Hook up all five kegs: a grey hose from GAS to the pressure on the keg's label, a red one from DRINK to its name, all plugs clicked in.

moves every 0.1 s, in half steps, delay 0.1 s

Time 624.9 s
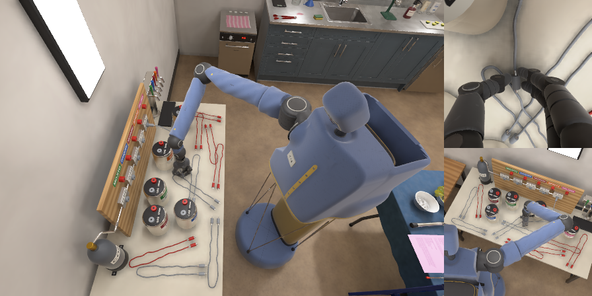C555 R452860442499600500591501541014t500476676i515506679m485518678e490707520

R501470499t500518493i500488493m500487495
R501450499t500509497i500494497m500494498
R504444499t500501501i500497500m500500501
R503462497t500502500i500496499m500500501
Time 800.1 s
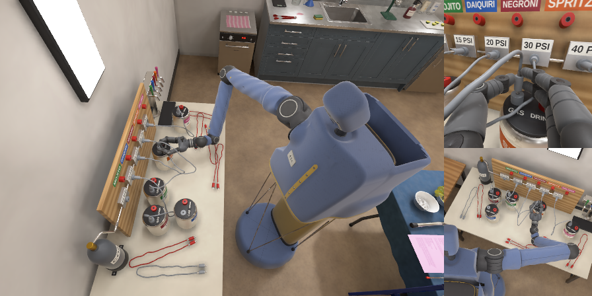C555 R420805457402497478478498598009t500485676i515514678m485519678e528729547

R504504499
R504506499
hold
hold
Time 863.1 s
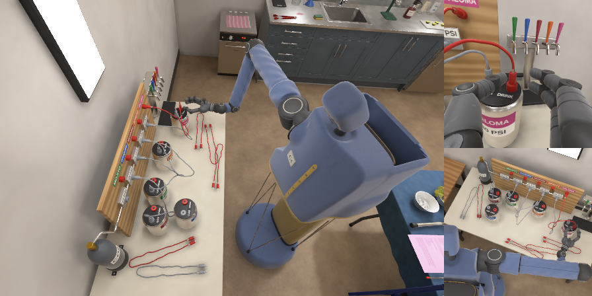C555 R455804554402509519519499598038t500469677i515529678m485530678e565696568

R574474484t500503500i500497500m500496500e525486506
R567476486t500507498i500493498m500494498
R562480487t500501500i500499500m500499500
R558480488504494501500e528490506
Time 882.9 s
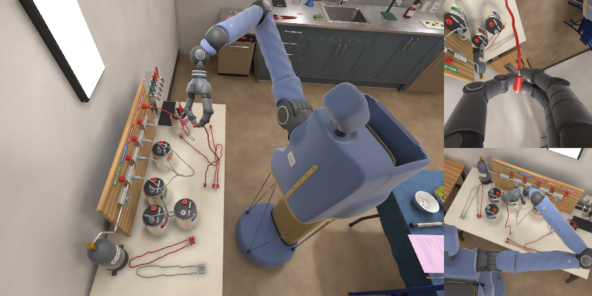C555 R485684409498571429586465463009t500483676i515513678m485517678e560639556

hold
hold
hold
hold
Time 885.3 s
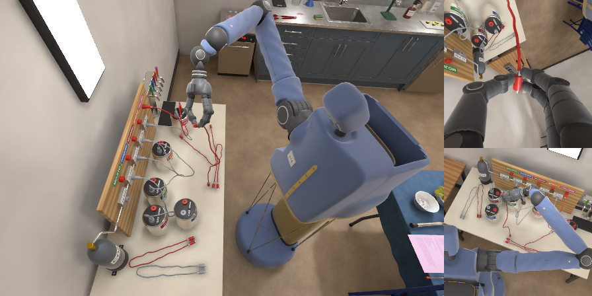C555 R486684409498571429586465463009t500483676i515513678m485517678e560639556

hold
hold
R499472490
R492450483
R489442477
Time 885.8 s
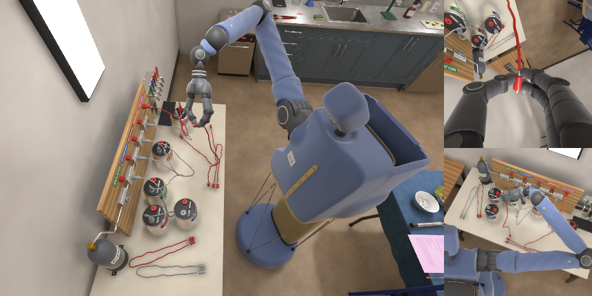C555 R485682408498571429586465463009t500483676i515513678m485517678e560637555

R489450472
R488464473
R488480476
R486490477
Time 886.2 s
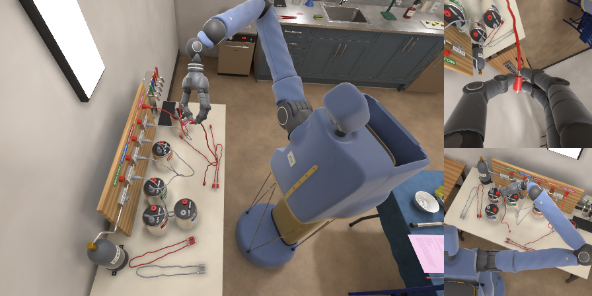C555 R482672403499571430586465463009t500483676i515513678m485517678e559626550

R486496474
R488498473
R489498472
R488496473
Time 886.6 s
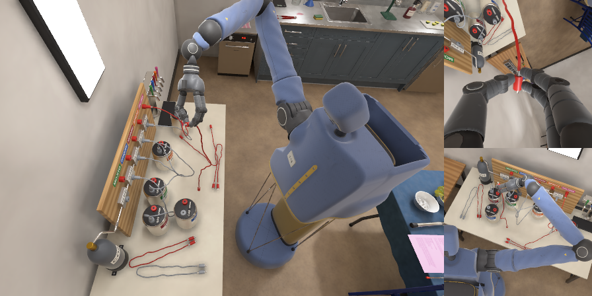C555 R479671399499571429586465463009t500483676i515513678m485517678e555621545

R486498474
R488506476
R489518477
R495534486
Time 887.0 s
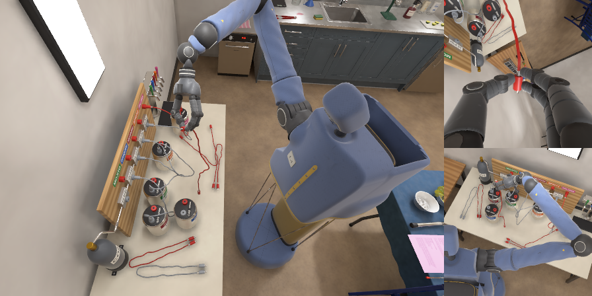C555 R475671394498571430586465463009t500483676i515513678m485517678e551617541

R500548494
R504556499
R506552500
R506530497
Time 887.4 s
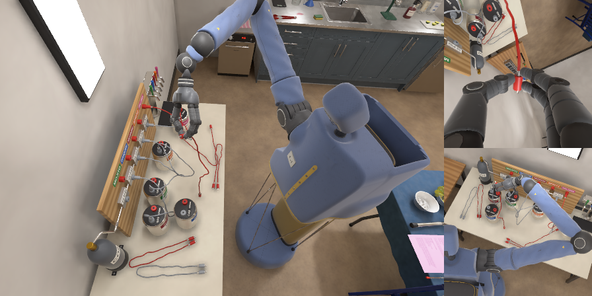C555 R474680391498571429586465463009t500483676i515513678m485517678e548618541

hold
hold
hold
hold
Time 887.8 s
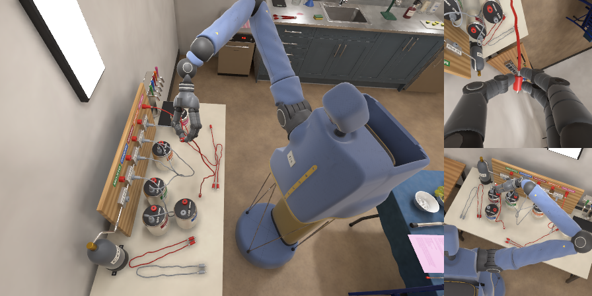C555 R474686391498571429586465463009t500483676i515513678m485517678e547620541

hold
hold
hold
hold
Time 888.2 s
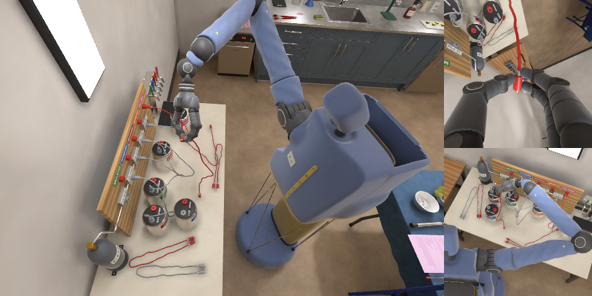C555 R474686391498571429586465463009t500483676i515513678m485517678e547620541

hold
hold
R504498499
hold
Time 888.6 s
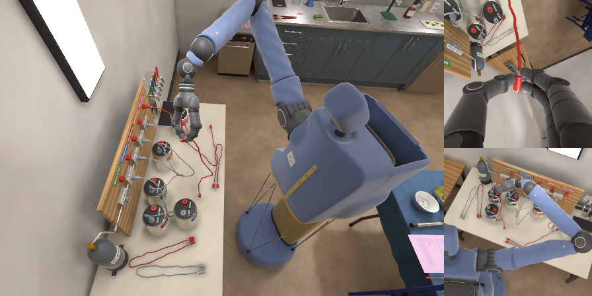C555 R474686391498571429586465463009t500483676i515513678m485517678e547620541

R504500499
R503516497
R503540497501502499500
R500562503504506496500
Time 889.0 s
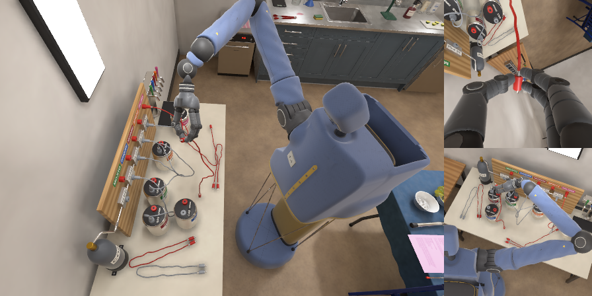C555 R474687392498571429586465463009t500483676i515513678m485517678e546620541

R496576510509510494500
R483584531514518492500
R469582555520526489500
R459574573521528488500
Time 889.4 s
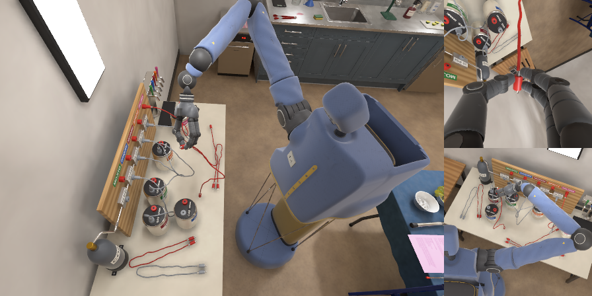C555 R471704395496575434581464454009t500483676i515513678m485517678e543621540

R452564580523526489500
R448558584523526489500
R446554585521524490500
R445552590520524489500
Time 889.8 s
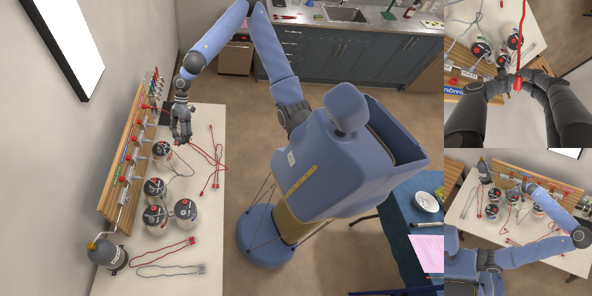C555 R461719412492584447567465435009t500483676i515513678m485517678e541619538

R443550591520524489500
R443548591521524490500
R443548591521524490500
R442546590520524492500
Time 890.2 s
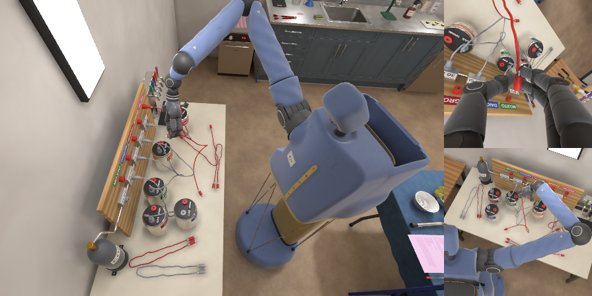C555 R449732432492591460552469420009t500483676i515513678m485517678e538617534

R442546590520524492500
R442546590520524492500
R441548588519524490500
R439548587520524489500
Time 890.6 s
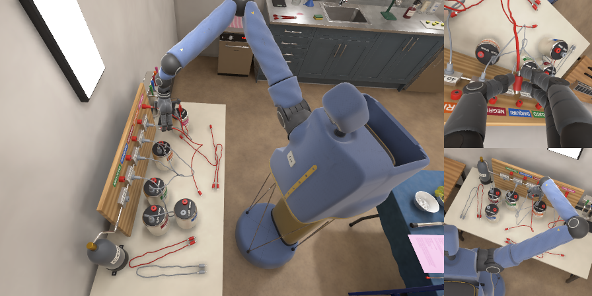C555 R438741449493596472537476410009t500483676i515513678m485517678e530615528

R436548584521524490500
R437548573520524492500
R441546563518522493500
R447540549517520495500
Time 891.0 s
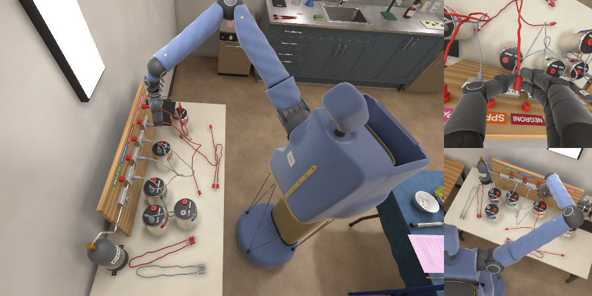C555 R424753468497599486519486403009t500483676i515513678m485517678e517616518

R451534536516518493500
R459528521513516496500
R464524509511512497500
R482512504507506499500
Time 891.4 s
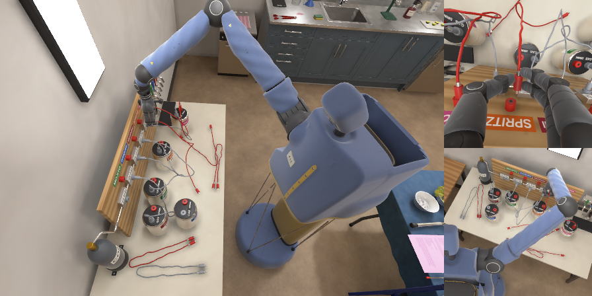C555 R412763479502600497503497400009t500483676i515513678m485517678e505619507

hold
R504496499
hold
hold
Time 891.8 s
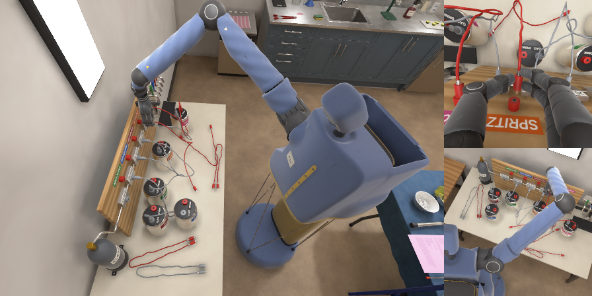C555 R409765480503600500501500400009t500483676i515513678m485517678e501620504

hold
hold
hold
hold
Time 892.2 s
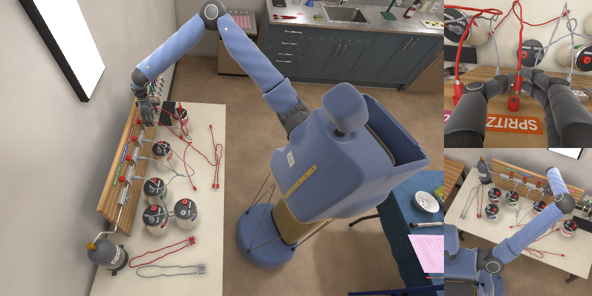C555 R409765480503600500501500400009t500483676i515513678m485517678e501620504

hold
hold
hold
hold
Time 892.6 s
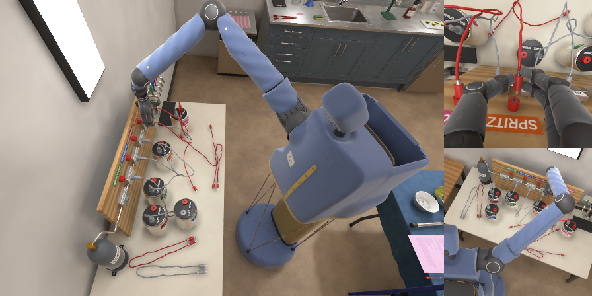C555 R409765480503600500501500400009t500483676i515513678m485517678e501620504

hold
hold
hold
hold
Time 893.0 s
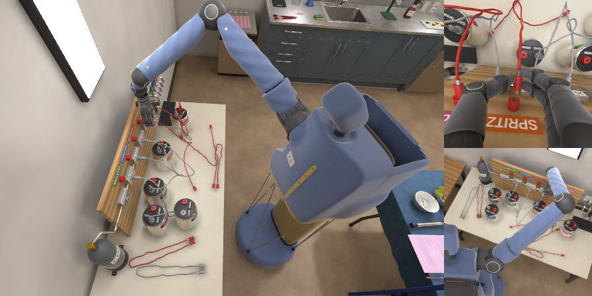C555 R409765480503600500501500400009t500483676i515513678m485517678e501620504

R490494504
R477494508500502500500
R476498504
R483502500
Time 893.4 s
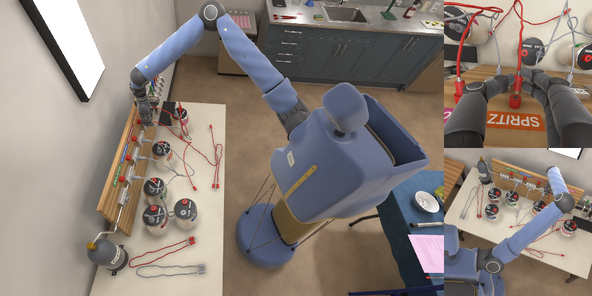C555 R406765481503600500500500400009t500483676i515513678m485517678e500621503

R490502498
R496502499
R499502499
R497502500
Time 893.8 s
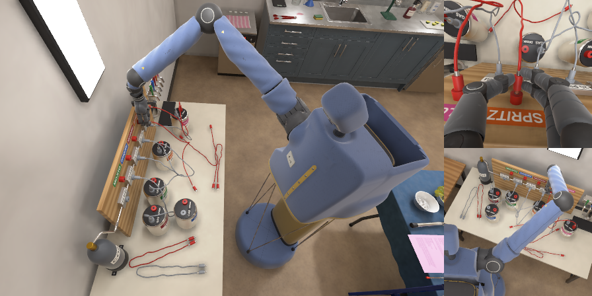C555 R403766481503600500500500400009t500483676i515513678m485517678e497622501

R496500499
R494498497
R494494497
R496494499
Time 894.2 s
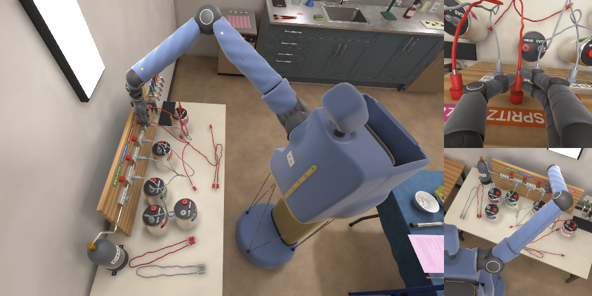C555 R402767481503600500500500400009t500483676i515513678m485517678e496623500

R496494499
hold
hold
hold
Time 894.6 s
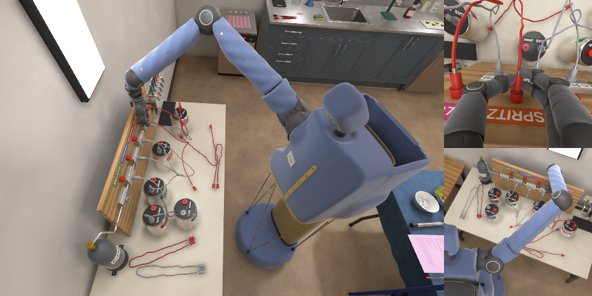C555 R401767481503600500500500400009t500483676i515513678m485517678e496624499

R490494498
R483494500
R480496500
R476494498
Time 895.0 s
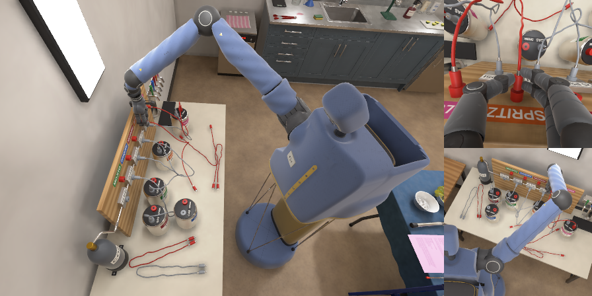C555 R400767481504600500500500400009t500484676i515513678m485517678e495624499

hold
R484494498
hold
hold
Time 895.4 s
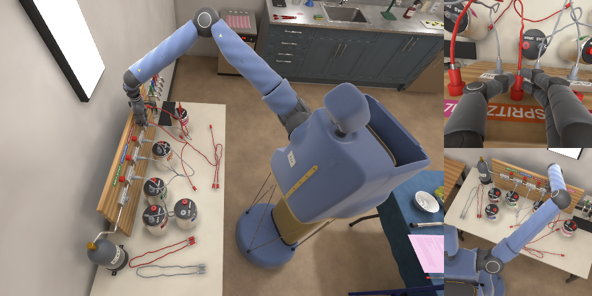C555 R399767481504600500500500400009t500484676i515513678m485517678e493625497

hold
hold
hold
hold
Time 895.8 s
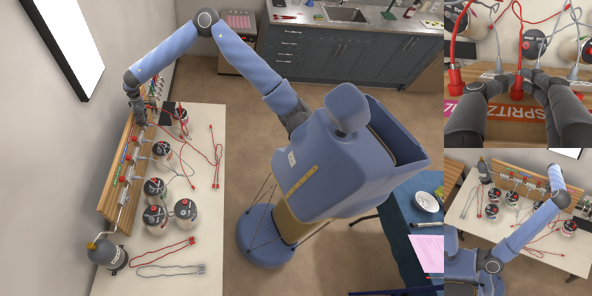C555 R399767481504600500500500400009t500484676i515513678m485517678e493625497

hold
hold
hold
R499492499
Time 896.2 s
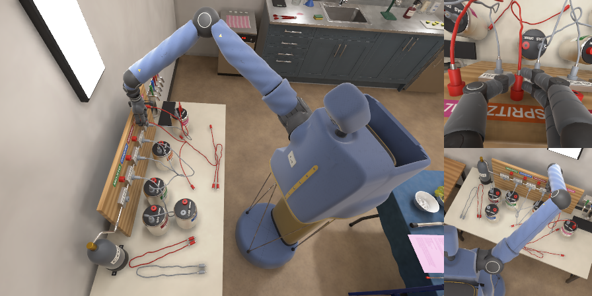C555 R399767481504600500500500400009t500484676i515513678m485517678e493625497

R509492497
R510492499
hold
hold
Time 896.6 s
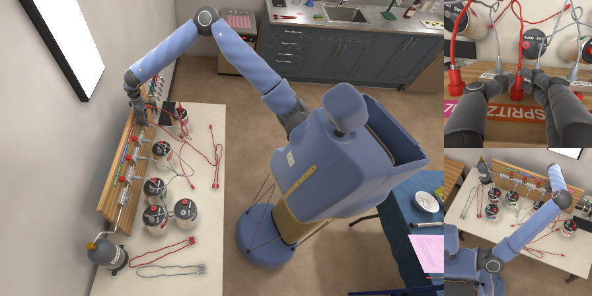C555 R399767481503600500500500400009t500484676i515513678m485517678e495624499

Rt500522489i500484492m500481492
R506494497t500510495i500494496m500491496
Rt500496499i500507499m500503499
R504494499t500491501i500511500m500507500
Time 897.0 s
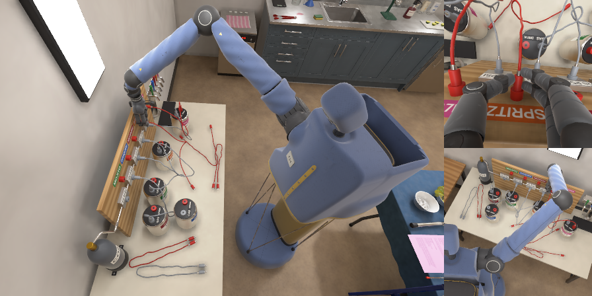C555 R399767481503600500500500400011t500483676i515514677m485518678e495624499

R504494499t500491501i500512501m500507500
Ri500507501
Rt500498500i500502500m500501500
hold
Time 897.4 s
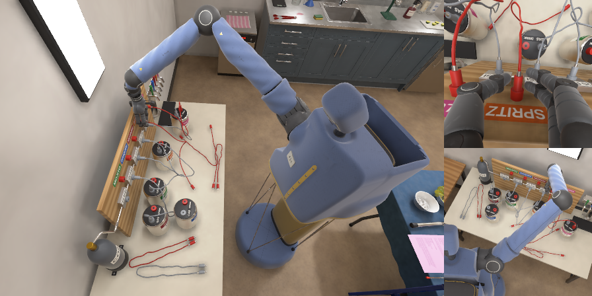C555 R400767481503600500500500400028t500474676i515525678m485525678e495624499

hold
hold
R504492499
R507484499
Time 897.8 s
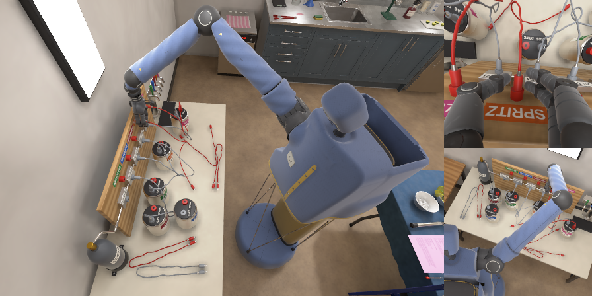C555 R400767481503600500500500400028t500474676i515524678m485524678e495624499

R511474497
R513462499
R511464497
hold
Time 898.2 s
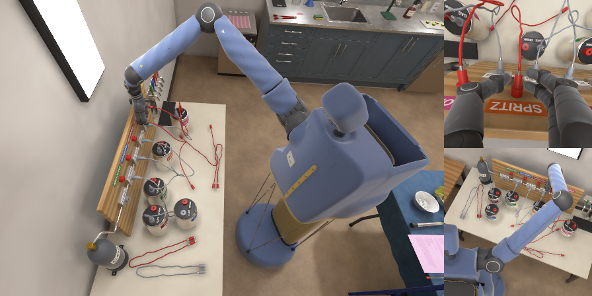C555 R401761481503600500500500400028t500474676i515524678m485524678e498621500

R504494499
hold
hold
hold
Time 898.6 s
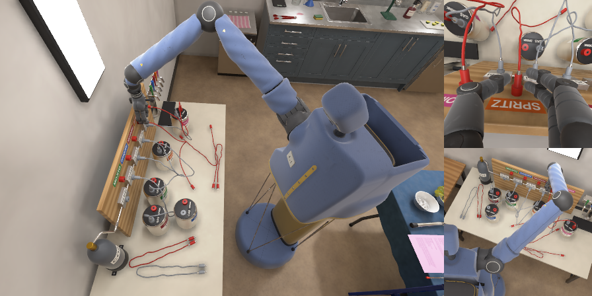C555 R401760481503600500500500400028t500474676i515524678m485524678e498620500

hold
R504494499
R504494499
hold
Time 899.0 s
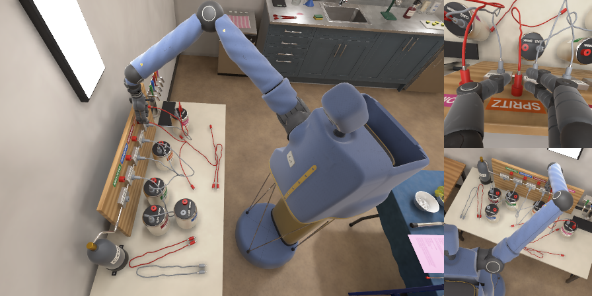C555 R402760481503600500500500400028t500474676i515524678m485524678e498620500

hold
R509512478494498500500
R518526458486498503500e498526524
R529526452477500508500e523536567
R539510462470502512500e553544604
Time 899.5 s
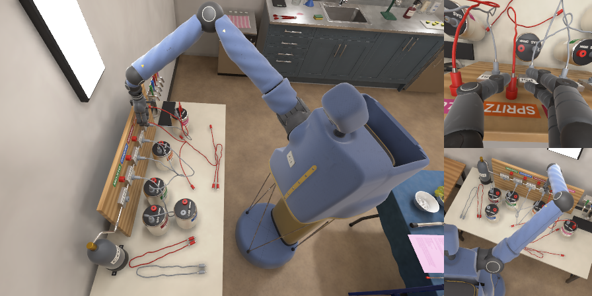C555 R403763477503600496501496400028t500474676i515524678m485524678e499622502

R543488495471506517500t500502500e573542616
R541472522476508515500t500506499e582538610
R538460536480510514500t500505499e586538603
R533462537484510512500t500501500e579544590
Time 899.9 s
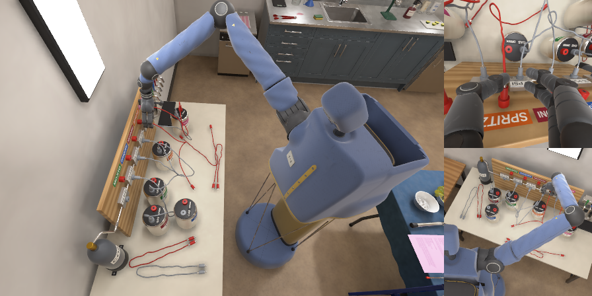C555 R410762475492597478499478402028t500473677i515524678m485524678e514627524

R529474530489508508500
R525482523490506507500
R522486517491506506500e547550555
R527486519491506506500e546558553
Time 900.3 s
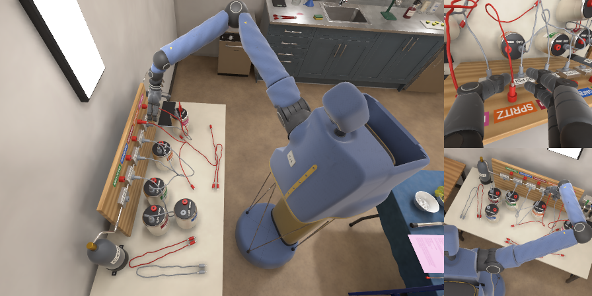C555 R416757482483594469495468405027t500474677i515524678m485524678e530635541

R525486520491506506500e547554549
R527484519491504506500e546554545
R527486516491504506500e545552540
R528492506490504504500e540544533
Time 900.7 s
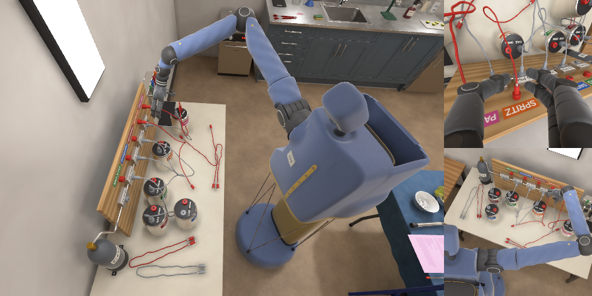C555 R421755486478591464493462408027t500474677i515524678m485524678e542647552

R530498493487502504500e536536526
R530502485487500504500e535528522
R529502483487500504500e535518519
R531504484487502504500e534510515
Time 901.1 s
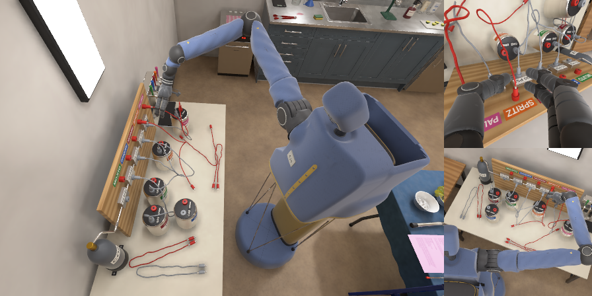C555 R426754485474586457493453412027t500474677i515524678m485524678e551654559

R530502485486502505500e537500512
R531502484486500505500e532492508
R538502485484500504500e538486508
R551504487482502504500
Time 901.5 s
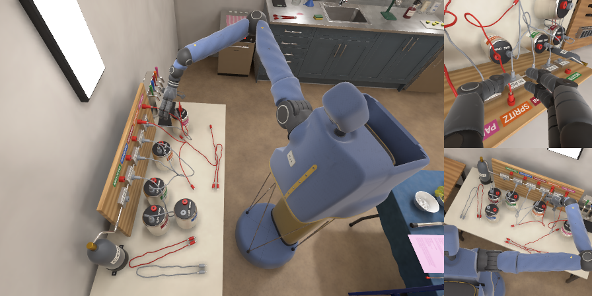C555 R432756482471581449494445417027t500474677i515524678m485524678e559653561

R560504487480502505500
R561502488479502504500
R574510479476500504500
R593520463473496504500
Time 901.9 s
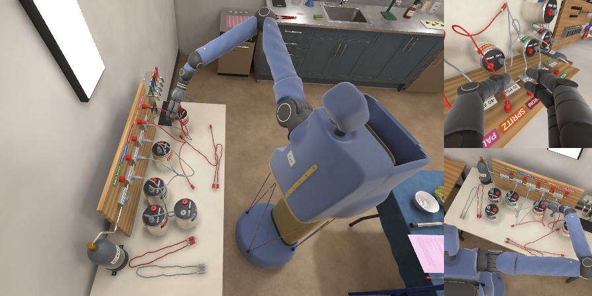C555 R443757479467572439494434425027t500474677i515524678m485524678e570649563

R601528446473492504500
R597532439476490504500
R589540431482486501500
R585546426487482501500
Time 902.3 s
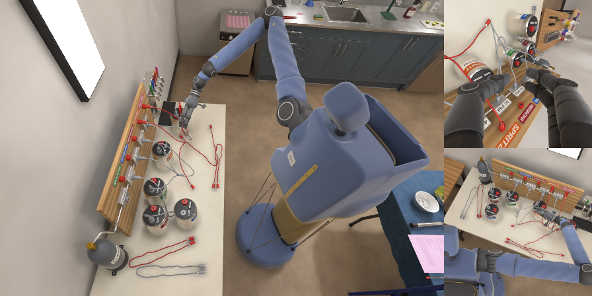C555 R462762469468559425499421438027t500474677i515524678m485524678e579648564

R579550423491478503500
R573552423496474501500
R569556422500472500500
R566560425506470500500
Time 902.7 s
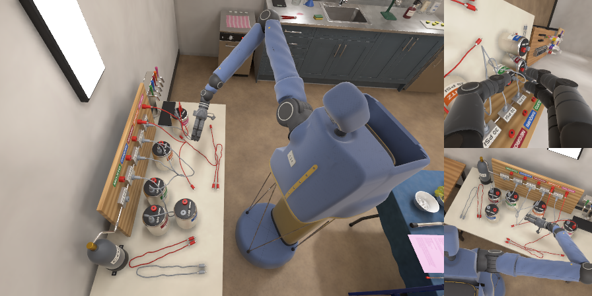C555 R479773453480553418509417445027t500474677i515524678m485524678e574654565

R563564425510466502500
R558568422514462503500
R546566427518460505500
R535560435520460506500
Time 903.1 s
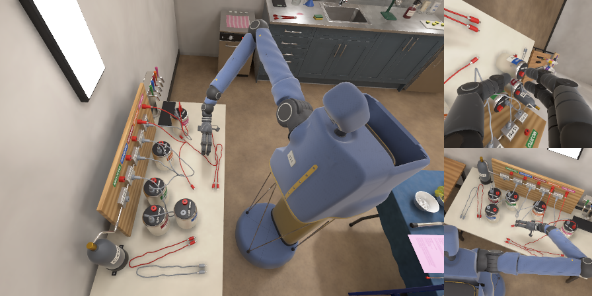C555 R492788436499558418524421444027t500474677i515524678m485524678e562670566

R528554442518460507500
R519552445520460509500
R512550449520462512500
R506548452521460513500
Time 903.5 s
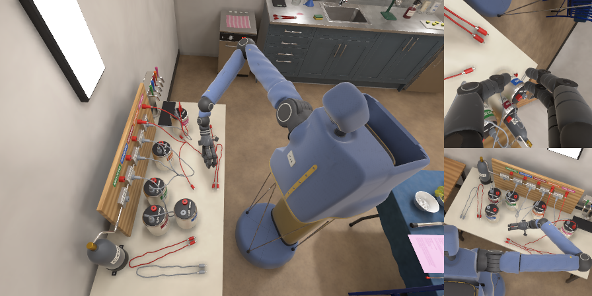C555 R499799425516566427542429444027t500474677i515524678m485524678e549697563

R498548455521458516500
R492550457521456519500
R486554460521454522500e411604419
R475560466521448527500
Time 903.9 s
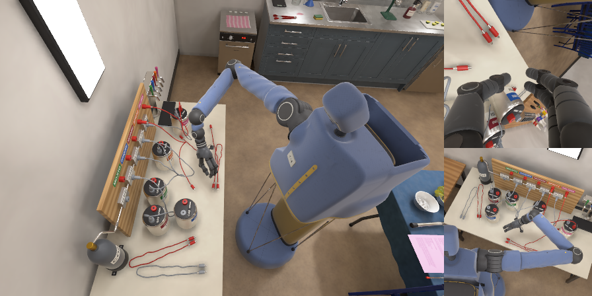C555 R499812415528579445568443453027t500474677i515524678m485524678e533726552

R467566471522442531500
R458572480521438536500
R452572485518434538500
R451570495515434538500e443526435
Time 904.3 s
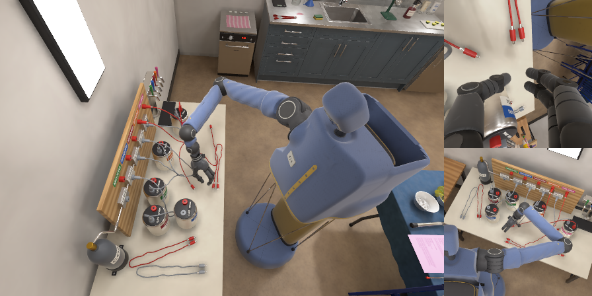C555 R493827409528591469592465481027t500474677i515524678m485524678e515743533

R453566501515434538500e447504448
R457560508515436536500e448480461
R464552512516440531500e448462467
R471540517517448529500e452452474
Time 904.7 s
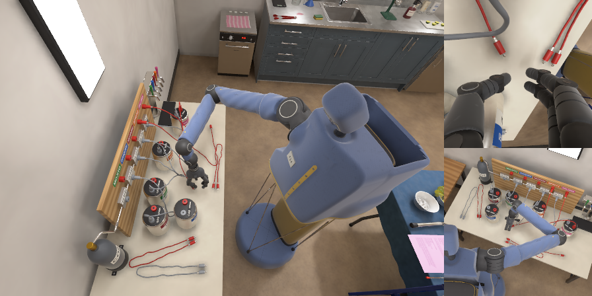C555 R483840409516598486597488520027t500474677i515524678m485524678e504746521

R481530515514458523500e464460480
R491516508510476513500e479478490
hold
hold
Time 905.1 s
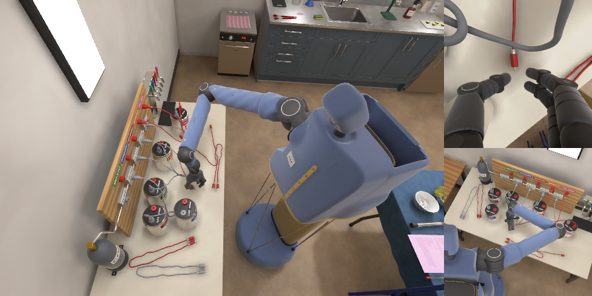C555 R477849413500600500584500554027t500475677i515524678m485524678e496738516

R503496500
R501496499500500500500
hold
R493504507500496500500e503492509
R480518519500490500500e500478511
